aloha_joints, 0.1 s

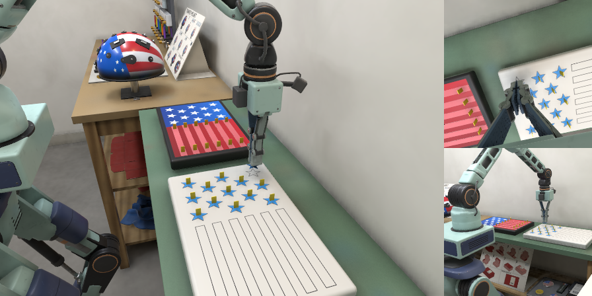R joints 5 40 -12 90 10 51 -21, 561 -124 76, 0 0 -100, 1 -100 0, 0. Torso joints 342. Base. Camera 331 -677 442, 23 84 -50, 96 -27 -1
[0.083, 0.700, -0.210, 1.571, 0.172, 0.892, -0.360, 0.00, 0.342, 0.000, 0.000, 0.000]

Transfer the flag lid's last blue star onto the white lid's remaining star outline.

[0.088, 0.725, -0.203, 1.582, 0.178, 0.856, -0.364, 0.00, 0.342, 0.000, 0.000, 0.000]
